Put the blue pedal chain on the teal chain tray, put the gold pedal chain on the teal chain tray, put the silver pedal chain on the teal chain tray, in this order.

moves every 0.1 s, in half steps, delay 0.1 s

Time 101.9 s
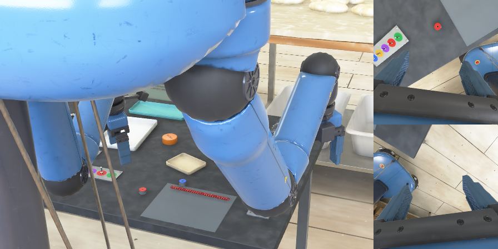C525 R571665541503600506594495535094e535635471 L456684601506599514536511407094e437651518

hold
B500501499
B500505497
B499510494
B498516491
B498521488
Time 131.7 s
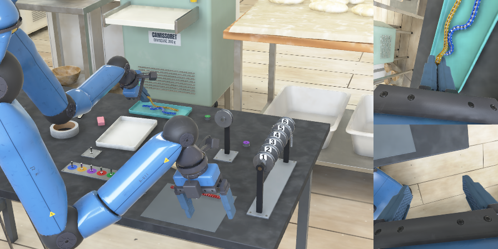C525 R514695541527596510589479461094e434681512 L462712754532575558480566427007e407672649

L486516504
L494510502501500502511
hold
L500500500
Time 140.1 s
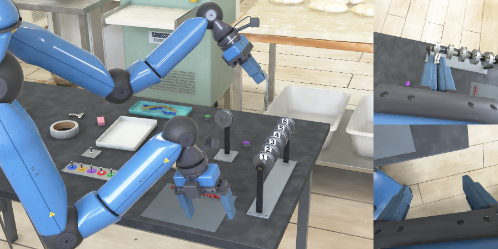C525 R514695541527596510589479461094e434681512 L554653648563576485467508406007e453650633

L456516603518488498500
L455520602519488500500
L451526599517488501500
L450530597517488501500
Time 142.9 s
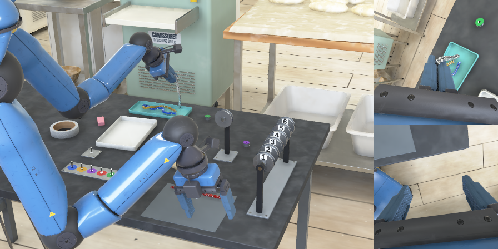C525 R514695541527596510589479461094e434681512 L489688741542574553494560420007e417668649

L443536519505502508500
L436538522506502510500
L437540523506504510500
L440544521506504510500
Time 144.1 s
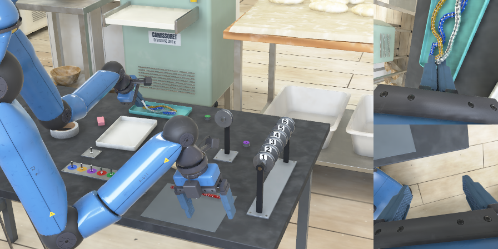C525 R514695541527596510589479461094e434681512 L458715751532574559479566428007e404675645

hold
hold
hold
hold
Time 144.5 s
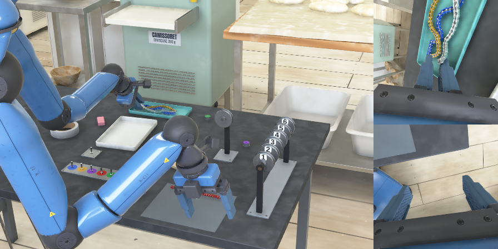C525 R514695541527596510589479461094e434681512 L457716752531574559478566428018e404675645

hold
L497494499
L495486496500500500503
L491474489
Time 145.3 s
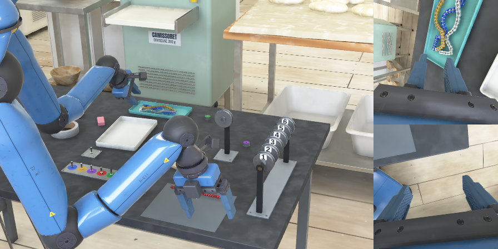C525 R514695541527596510589479461094e434681512 L454706748531574559478566428040e402676642

L482430468
L485434469
L486442474
L490456480
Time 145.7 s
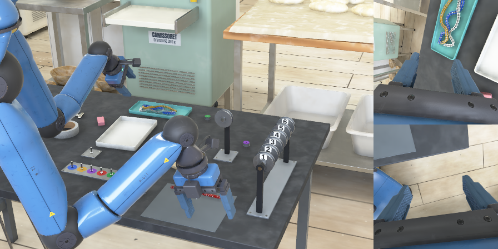C525 R514695541527596510589479461094e434681512 L450692741531574559478566429060e400678639

L494472487
L497488495
hold
hold
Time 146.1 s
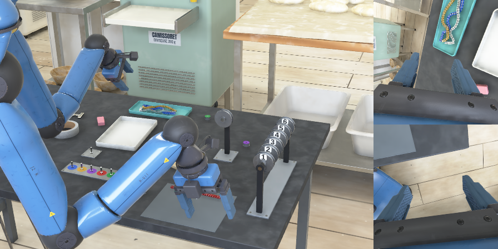C525 R514695541527596510589479461094e434681512 L449686738531574559478566428060e400678638

hold
hold
hold
hold
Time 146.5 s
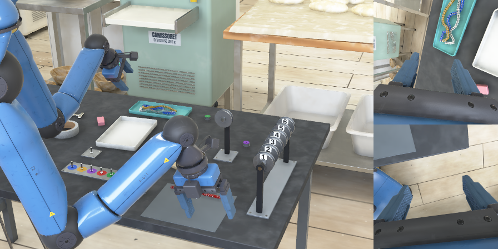C525 R514695541527596510589479461094e434681512 L449687739531574559478566428060e400678639

hold
hold
hold
hold
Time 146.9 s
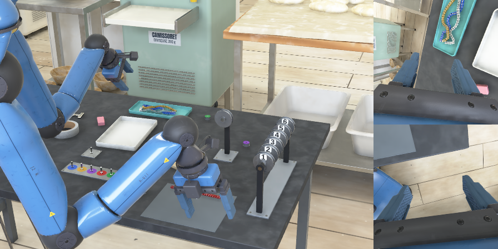C525 R514695541527596510589479461094e434681512 L449687739531574559478566428060e400678639

done
